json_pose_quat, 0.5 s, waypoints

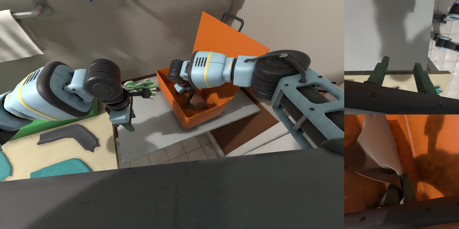R 627 -168 835, 25 -48 -84, 24 -81 53, 8. L 408 127 919, 1 0 -100, -100 -2 -1, 50. Base. Head -6 57. Camera 178 -7 1309, 54 -5 -84, -10 -99 0
{"right": {"position": [0.627, -0.168, 0.835], "rotation": [0.268, 0.947, 0.150, 0.092], "gripper": 0.008}, "left": {"position": [0.408, 0.127, 0.919], "rotation": [0.002, -0.715, 0.700, -0.003], "gripper": 0.050}, "base": [0.000, 0.000, 0.000], "head": [-0.101, 0.999]}

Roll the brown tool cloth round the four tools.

{"right": {"position": [0.632, -0.180, 0.831], "gripper": 0.007}}
